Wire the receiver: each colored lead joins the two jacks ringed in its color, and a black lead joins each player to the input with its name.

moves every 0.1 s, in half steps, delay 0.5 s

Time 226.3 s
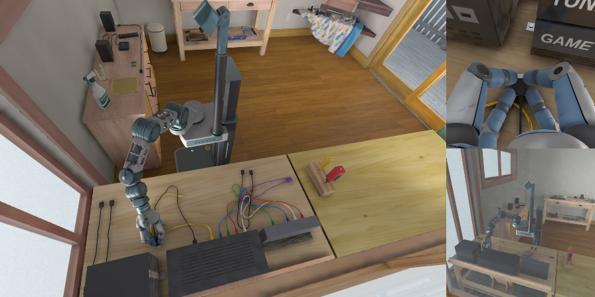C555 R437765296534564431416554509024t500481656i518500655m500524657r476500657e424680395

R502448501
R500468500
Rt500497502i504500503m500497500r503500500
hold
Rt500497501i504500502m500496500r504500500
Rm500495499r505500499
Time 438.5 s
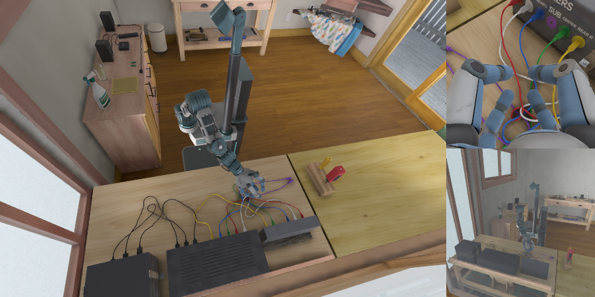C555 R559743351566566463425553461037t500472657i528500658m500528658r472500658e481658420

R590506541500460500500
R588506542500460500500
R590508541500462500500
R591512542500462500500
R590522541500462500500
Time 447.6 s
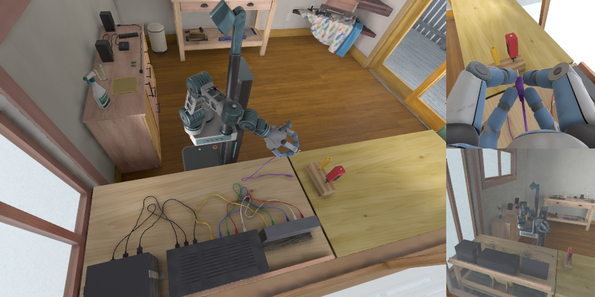C555 R587684377584550479449561440021t500479655i517500655m500520656r481500655e480646437

R400526469502534504500
R399526468504534505500
R400528466504534505500
R403530466504534505500
R406534461505532504500
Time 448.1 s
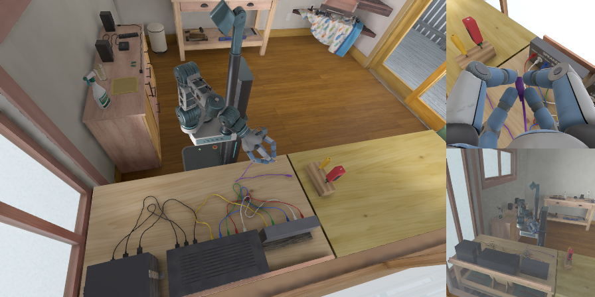C555 R560690368572554456431560460021t500479655i517500655m500520656r481500655e466644450

R411540455505532504500
R420548447505530504500
R430556439505528504500
R443562434506526505500
R452566428506524505500
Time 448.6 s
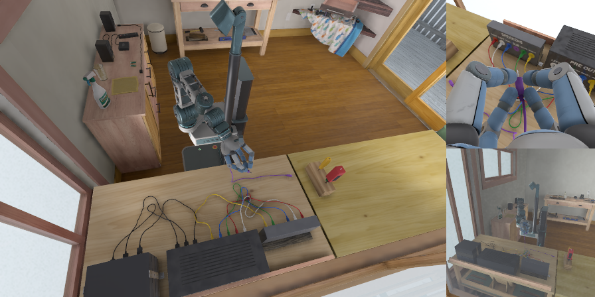C555 R531698359552557437420558486021t500479655i517500655m500520656r481500655e458644458

R460568427505522504500
R460570424506520502500
R461570425506520502500
R461570425506520502500
R463570426506520502500
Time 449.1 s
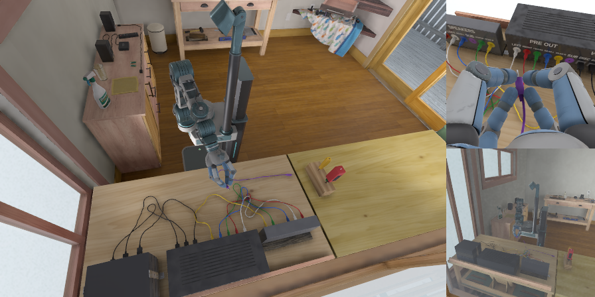C555 R512713343533562429418556510021t500479655i517500655m500520656r481500655e463644447

R463570424506520502500
R463570424506522502500
R463568426506520502500
R470556440504516501500
R477542455503512500500
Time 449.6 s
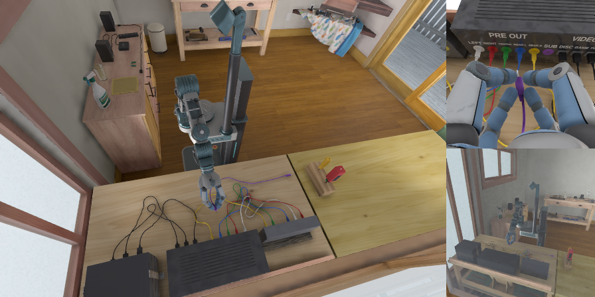C555 R501731323519567428420553528021t500479655i517500655m500520656r481500655e470651427

R489522474
R499506492500502500500
hold
R502498501
hold
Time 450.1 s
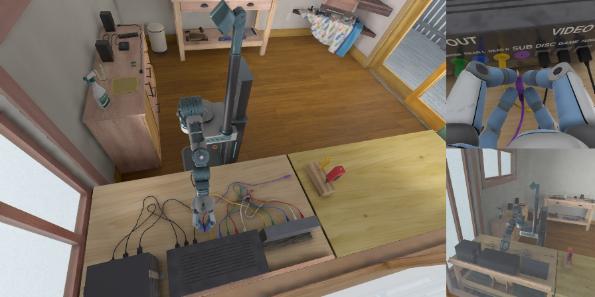C555 R491748306506572430425549544021t500479655i517500655m500520656r481500655e475662409

hold
hold
hold
hold
hold
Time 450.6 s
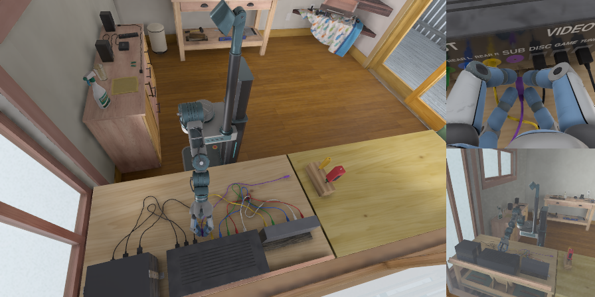C555 R491750304505572431426549546021t500479655i517500655m500520656r481500655e475663408

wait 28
R502500491500498500500
R503500482502496501500
R506500479502496501500
R503500482503496500500
R503498490
hold
hold
hold
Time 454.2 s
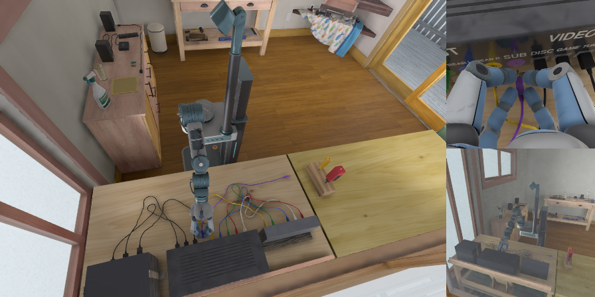C555 R491750301506572431425549545021t500479655i517500655m500520656r481500655e475664407

hold
hold
hold
hold
R498498499
R498498496
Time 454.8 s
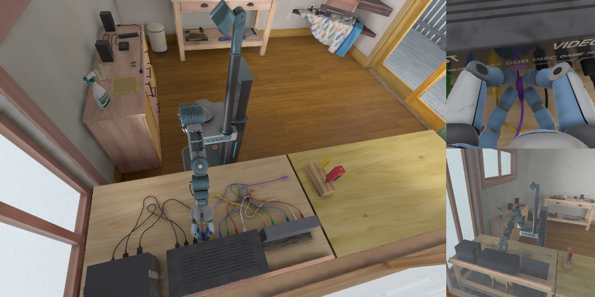C555 R492750299507573432425549544021t500479655i517500655m500520656r481500655e476666405

R499498494
R502498494
R502498494
R502500494
hold
Rm500497499r503500499
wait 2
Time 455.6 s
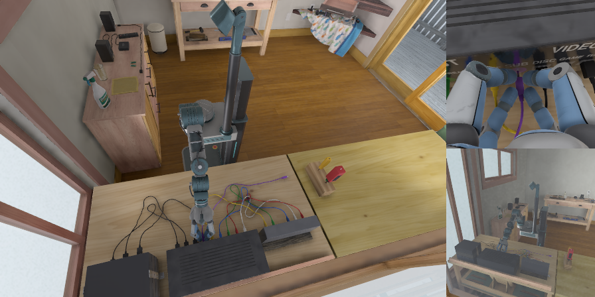C555 R492750298507573432425549544021t500479655i517500655m500520656r481500655e476666404

hold
hold
Rt500501500
hold
hold
Ri499500500
hold
Rr504500499
Rm500496499
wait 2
Rt500501500
hold
Rt500503499i496500498m500492497r508500497
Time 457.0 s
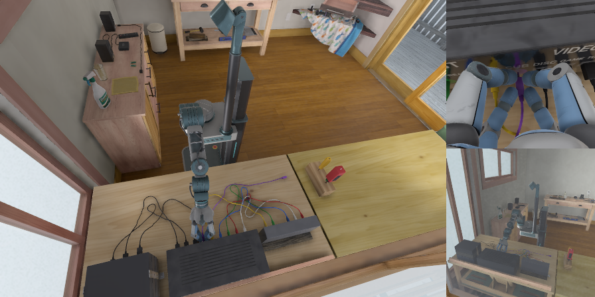C555 R492750298507573432425549544021t500480655i517500655m500520656r481500656e476667404

R500500497t500510495i485500492m500481490r519500490
R499500494t500517490i474500483m500470481r529500481
R502500491t500516490i476500483m500469479r530500479
R501500488t500510495i485500491m500473483r527500483
R503500487t500503499i495500497m500482490r518500490
R503500487t500497502i503500502m500490495r509500496
R504500485t500492504i511500505m500499500r501500500
R504500485t500492504i512500505m500499500r500500501
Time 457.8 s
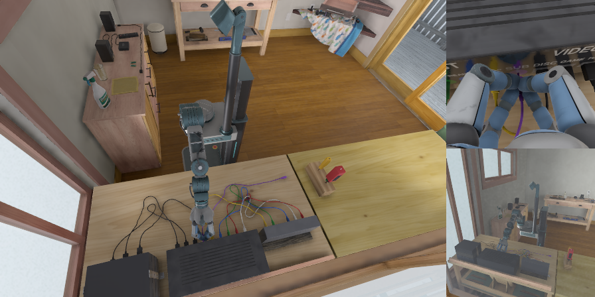C555 R492750297507573432425548544009t500489651i505500649m500516655r485500655e476667403

R505500486
R504500485t500502499i491500496m500484492r515500493
Rt500510494i476500485m500471482r527500483
Rt500513492i472500481m500467478r531500479
Ri479500485
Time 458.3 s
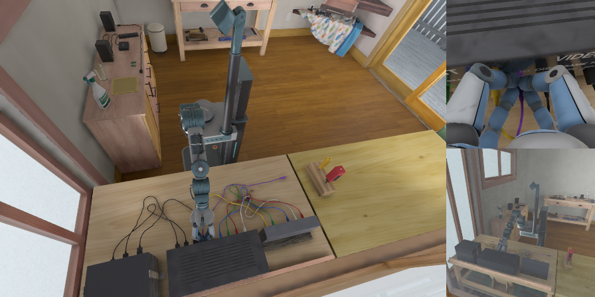C555 R493750296507574433425548545014t500486653i513500653m500519656r483500655e477669402

R503500490
Rt500511494
hold
hold
Rt500509495i483500488m500471481r527500482
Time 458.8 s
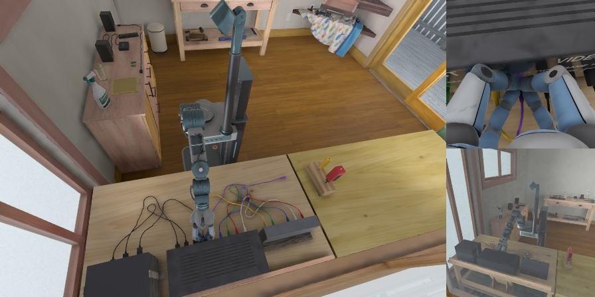C555 R493750295507574433425548545008t500490651i507500650m500517655r486500654e477669402

Rt500503498i490500494m500478488r520500489
Rt500498501i499500499m500487493r512500494
Rt500492504i507500503m500495498r503500499
Rt500490505i511500505m500499500r499500501
Rt500492504i507500503m500496499r502500500
Rt500500499i491500494m500482490r516500491
Rt500503498i486500491m500479488r519500489
R502502494t500497501i494500497m500488493r510500494
R500500497t500489505i510500504m500501500r496500501
R500500500t500484506i517500506m500509502r489500503
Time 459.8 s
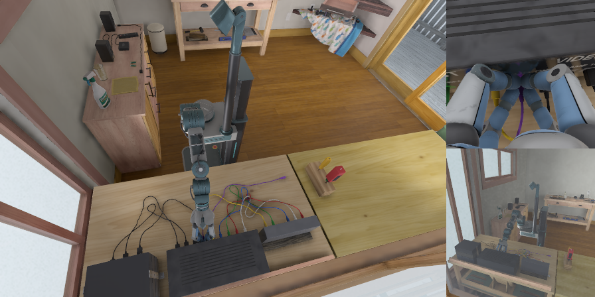C555 R493750295507574433425548545011t500488652i514500654m500519656r484500655e477669402

R498500506497496500500t500483506m500510502r488500503
R494498528500482500500t500481507i512500504m500510502r487500503
R489492544498474499500t500483506i509500503m500505501r490500502
R483478555491482498500i503500501m500501500r498500500e454468548
R486464555487492497500t500502500i500500501m500499500
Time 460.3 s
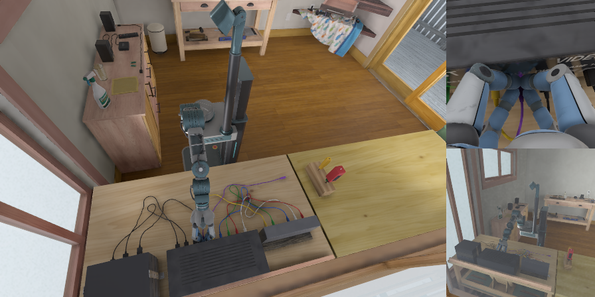C555 R493750295507573432425548544013t500487652i516500653m500519656r483500655e477668402

R490460550485498496500t500506499r503500500
R491466541488500496500i499500500
R495482524492500497500
R497494508t500502499
hold
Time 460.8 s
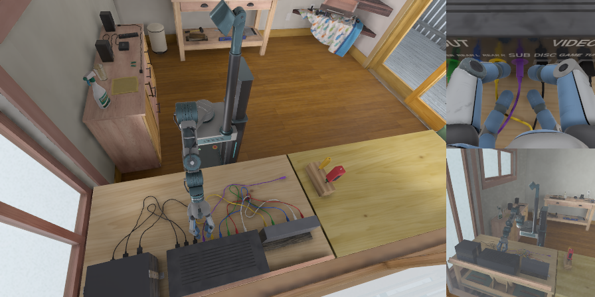C555 R490746306516569429420551531041t500467659i528500657m500527658r471500657e468662411

hold
hold
hold
R516500512500490500500t500498500i501500500m500501500r498500500
R532500527500480500500
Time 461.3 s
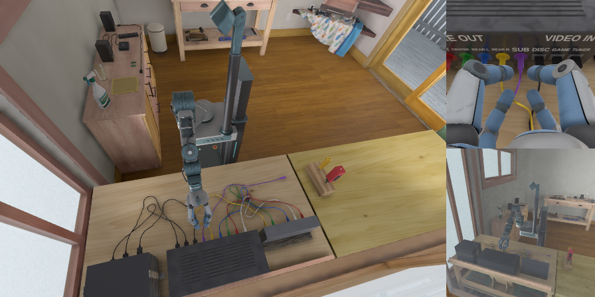C555 R489741311518564425421554528034t500474658i527500657m500527658r473500658e466657418

R547502541502474501500
R556502548502468501500i501500500m500501500
R561502552500464500500
R558502552501464498500
R560504550501464498500
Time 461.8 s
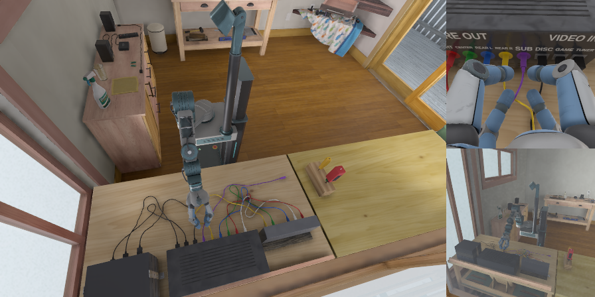C555 R492741314523564427419554523035t500473657i527500657m500527658r472500658e465657419

R561502549500464500500
R560502550502464501500
R560502550502464501500
R561502549503464500500
R559504548501466498500
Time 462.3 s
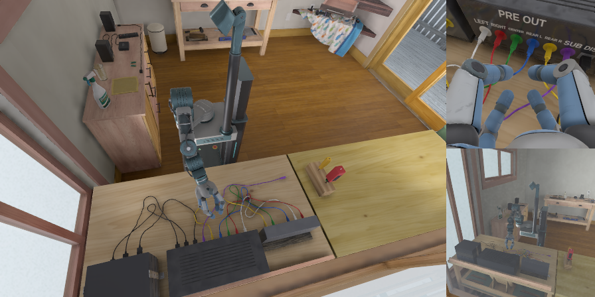C555 R506742326541565436416554501037t500472657i528500657m500528658r472500658e463656422

R550502540500472500500
R537500531500478500500
R519500517500486500500
hold
R502500501
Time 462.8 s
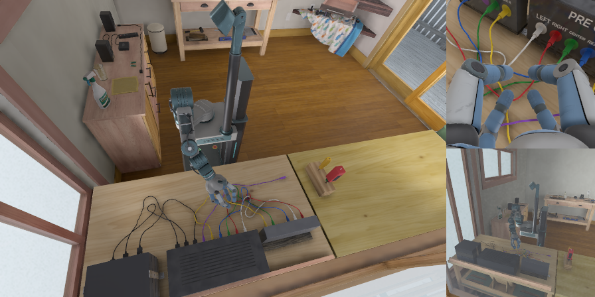C555 R522742339558566452419553475037t500472657i528500657m500528658r472500658e463656422

hold
hold
B496500500
B485500500
B469500500
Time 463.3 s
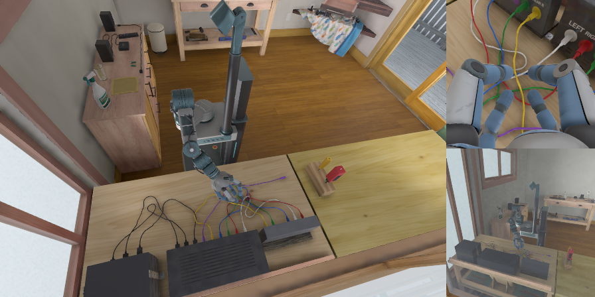C555 R529743344564566460423553464037t500472657i528500657m500528658r472500658e465657421

B456500500
B448500499
B445500499
B448500499
B457500500
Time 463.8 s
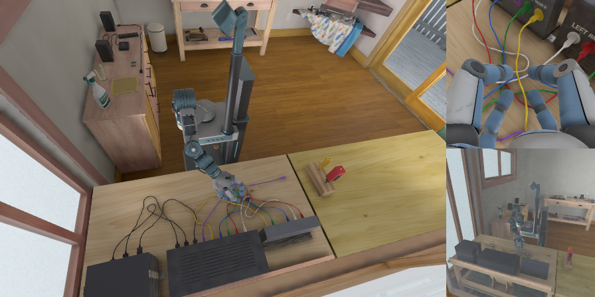C555 R533743345564565460424553464037t500472657i528500657m500528658r472500658e467657421

B470500500
B486500500
hold
R496500499501500498500
hold
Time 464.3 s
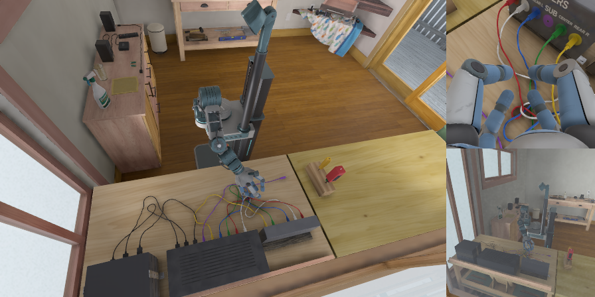C555 R563743352564566460423553464037t500472657i528500657m500528658r472500658e498657428

hold
hold
hold
R517504513500490500500
R534510528500480500500
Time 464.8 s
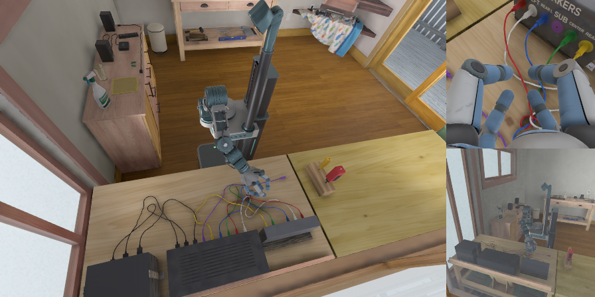C555 R565743353564565460423554464037t500472657i528500657m500528658r472500658e501657429

R550512540500472500500
R556512545500468500500
R561510549502466501500
R562506550502464501500
R562504550500464500500
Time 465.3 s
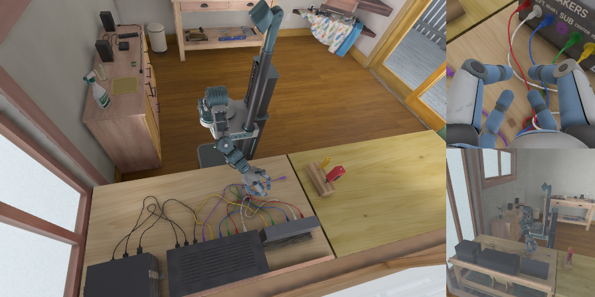C555 R568743355566566463425554461037t500472657i528500657m500528658r472500658e501657429

R561504549500464500500
R564508549500464500500
R564512549500466500500
R562524550500466500500
R559532548500466500500
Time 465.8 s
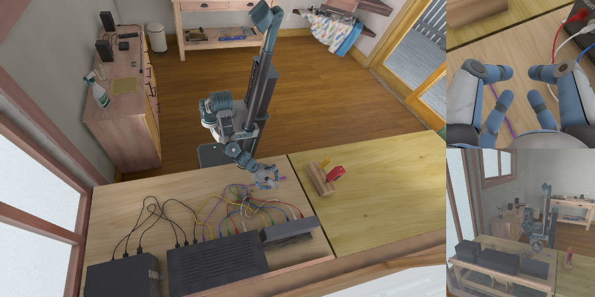C555 R583746367573566484439553441037t500472657i528500657m500528658r472500658e507660424

R551532539500470500500
R538528529500478500500
R519516517500488500500
hold
R500500500
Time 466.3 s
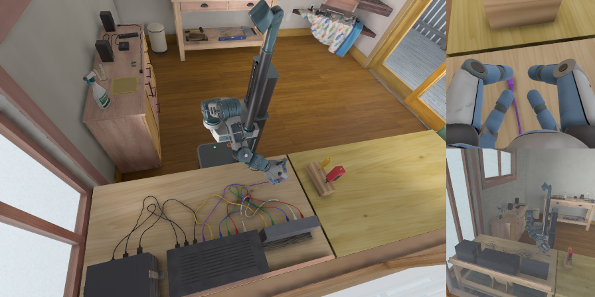C555 R599750381574567508460553425037t500472657i528500657m500528658r472500658e516665419

hold
hold
R497510500500498500500
R496522499500494500500
R497534498500492500500
R498538499500492500500
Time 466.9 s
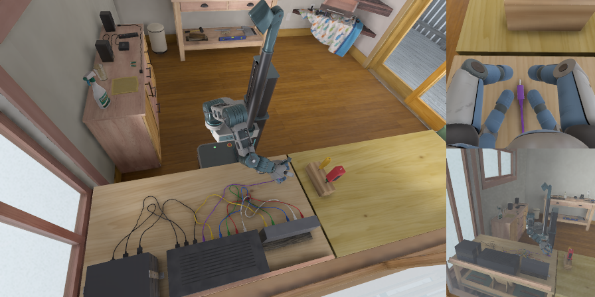C555 R606755386572567518471553420037t500472657i528500657m500528658r472500658e523671414

R499534502500494500500
R498526499t500506500i494500500m500494500r507500500
R498516499t500503500i498500499m500498499r502500499
R500510500t500504498i493500497m500493497r507500497
R500506500t500505500i495500500m500495500r505500500
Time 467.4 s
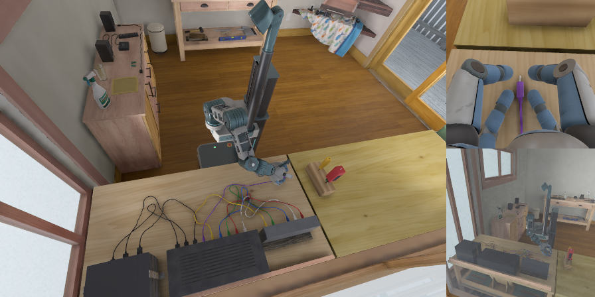C555 R605760386572567521474553419037t500472657i528500657m500528658r472500658e524674412

R500506500t500504501i497500501m500497501r503500501
R500504500
Rt500504500i497500501m500503501r497500501
R502506501t500501499i499500500m500501500r499500500
Rt500504498i495500497m500496498r504500498
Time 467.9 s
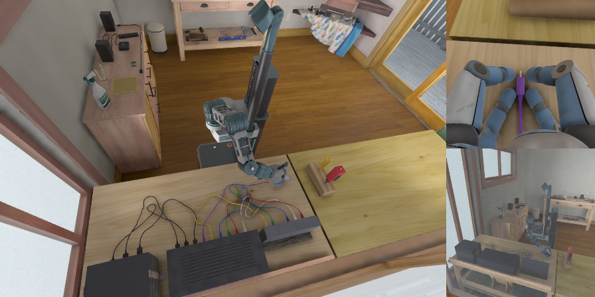C555 R605765386571567522476553419026t500477656i522500656m500522656r478500656e525678409

Rt500503498i494500497m500494498r506500498
hold
Ri497500499
hold
R502496501
R502476501
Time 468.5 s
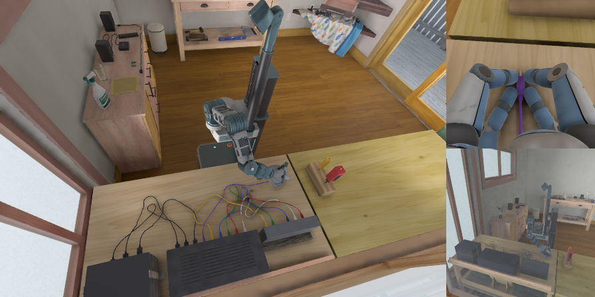C555 R605766386571567522476553418018t500482657i518500656m500519656r481500656e525678409

R502454501
R499446502
R499452502
R500472500
R500490500
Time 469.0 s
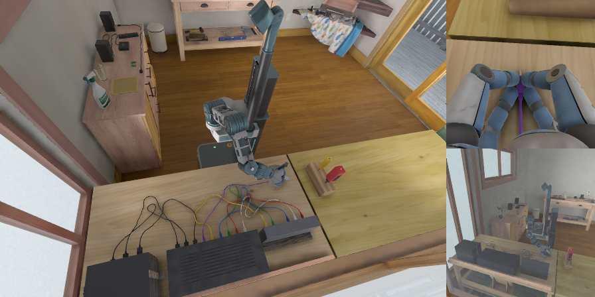C555 R605764386571567522476553419015t500484656i515500655m500519656r481500656e525677410

hold
hold
hold
hold
hold
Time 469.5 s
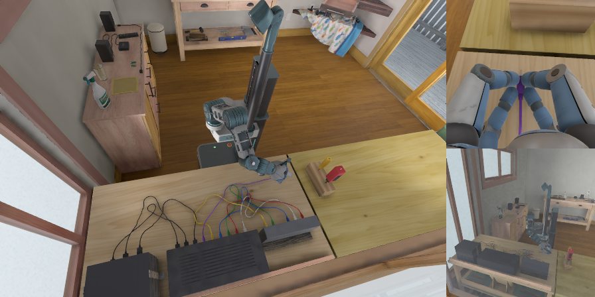C555 R605755386571567522476553419015t500484656i515500655m500519656r481500656e524672412

hold
R498496499500502500500
R496482489500510500500
R491464478500520500500
R487450467501528498500
R485442461500534497500
R483444457500536497500
R483450457500538497500
R486462456500538497500
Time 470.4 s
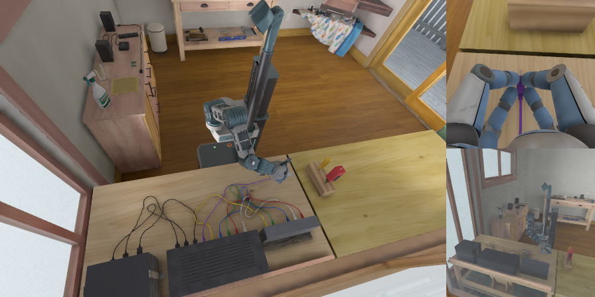C555 R605752384572567519472553420015t500484656i515500655m500519656r481500656e522670414

R486470456500536497500
R483478457500536500500
R483484457500538500500
R486488456500538500500
R486492456500538500500
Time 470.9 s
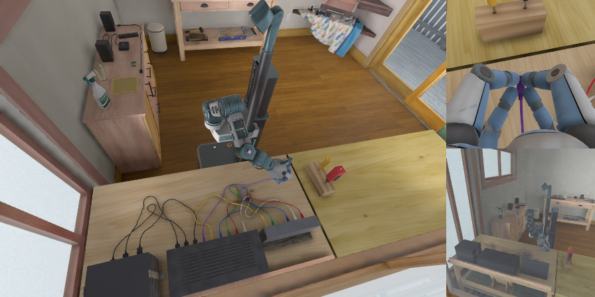C555 R601739373576565496450554432015t500484656i515500655m500519656r481500656e516660423

R486496456499538502500
R487500457499538502500
R487502457499536502500
R486504456500536500500
R486506456500538500500
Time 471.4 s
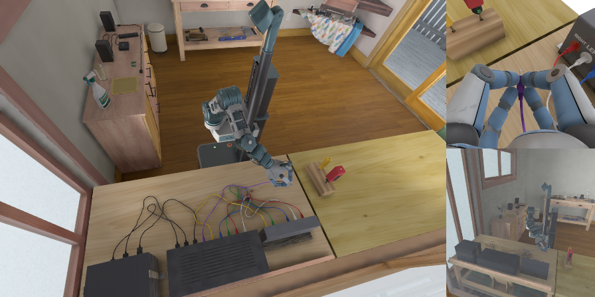C555 R597735362572564473433555450015t500484656i515500655m500519656r481500656e516656428

R486510456499538502500
R487514457499538502500
R488520456499538502500
R487526455499538502500e541520486
R487534455502538501500
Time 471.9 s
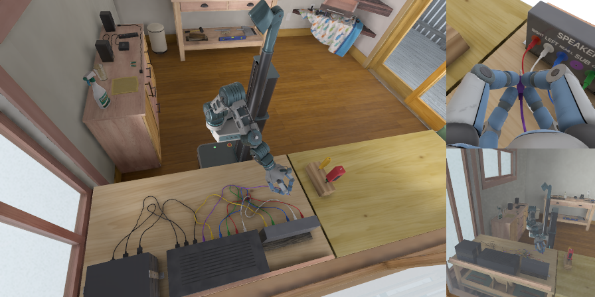C555 R592735349557565450419555478015t500484656i515500655m500519656r481500656e521654431

R486540456502538501500
R487546457502536501500
R492540464502532501500
R491530473502524501500
R495516486500514503500
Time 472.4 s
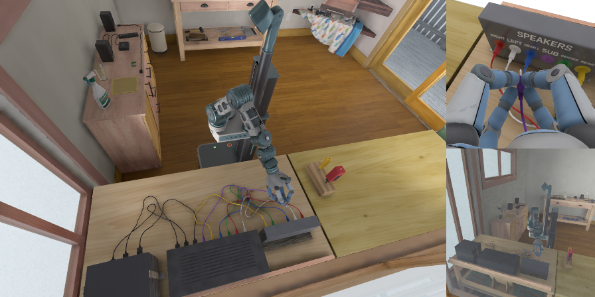C555 R588740336537565434416554506015t500484656i515500655m500519656r481500656e531658428

R496508495
R502502501500500500500
R500500500
hold
hold
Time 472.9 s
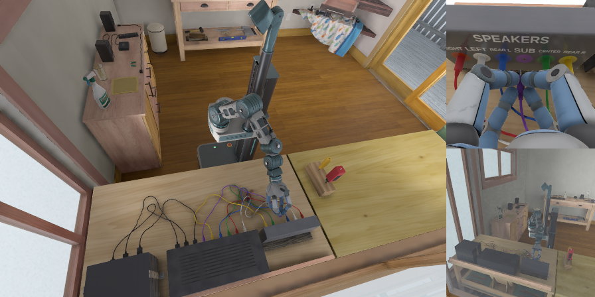C555 R585749327518567428420553529015t500484656i515500655m500519656r481500656e541664422

hold
hold
hold
hold
hold
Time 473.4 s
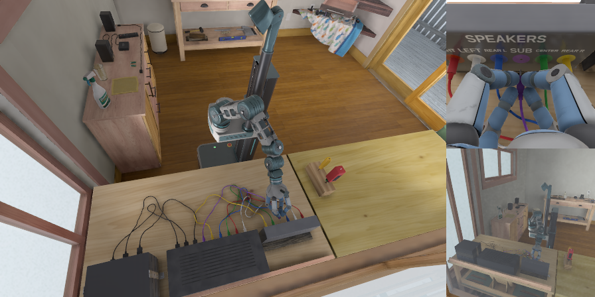C555 R585750327517567427420553530015t500484656i515500655m500519656r481500656e541664422

hold
R500500493
R502500484497502500500
R503502480
R503500482498502499500
R500500490498502499500
R501498496
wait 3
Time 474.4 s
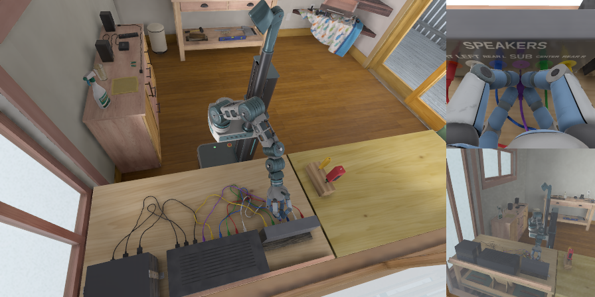C555 R585750323516566427421553530015t500484656i515500655m500519656r481500656e543666420

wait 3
R501500498
R502500497
R501500496
R501500496
R500500493
R502500494
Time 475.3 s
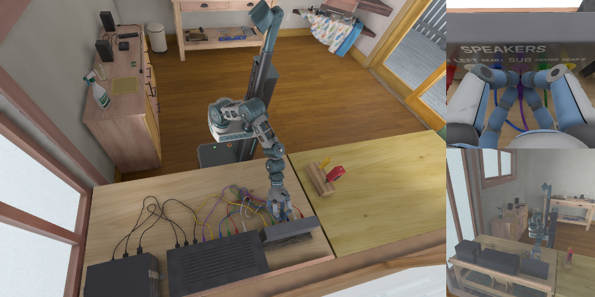C555 R586750322516565426421554530015t500484656i515500655m500519656r481500656e543667420

hold
hold
hold
hold
hold
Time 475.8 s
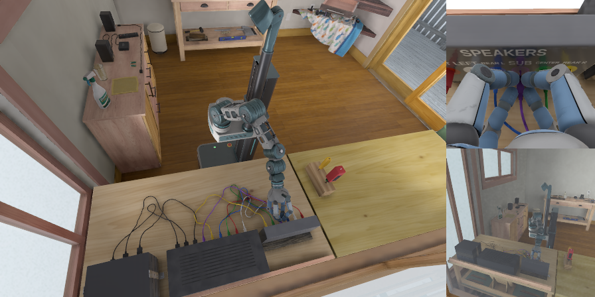C555 R586750321516565426421553530015t500484656i515500655m500519656r481500656e543667419

hold
R500500497t500503499i497500498m500492496r508500496
R501500496t500510495i487500492m500482490r519500490
R502500491t500517490i476500484m500471481r530500481
R503500490t500517489i475500483m500468479r532500478
R501500488t500509495i485500491m500476486r525500485
R500500487t500503499i494500497m500485493r516500492
R500500487t500497502i503500502m500494498r507500497
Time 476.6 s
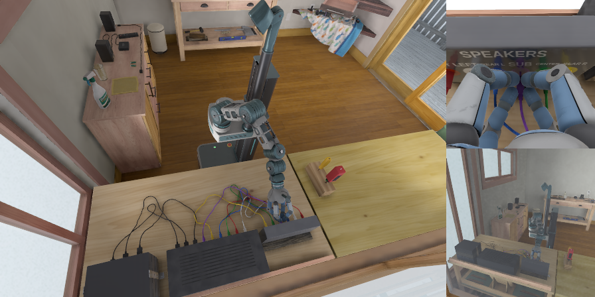C555 R586750321516565426421554530013t500486655i513500654m500518656r481500656e544668419

R500502487t500493503i509500504m500499500r501500500
R500502487
hold
Rt500507497i490500495m500485493r516500493
R500504490t500515491i476500485m500473483r528500483
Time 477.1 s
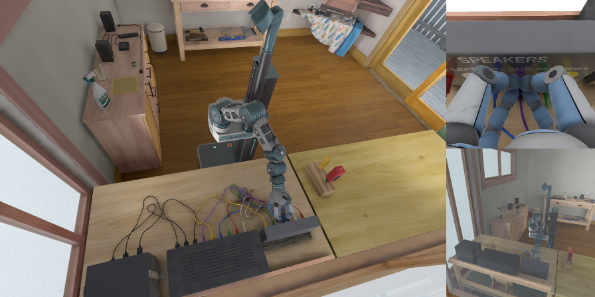C555 R587750318516566426421553530008t500489653i509500652m500517655r483500656e544669418

Rt500519488i471500480m500467478r533500478
Ri478500484m500469479
Rt500514492
Rt500514492i479500485
hold
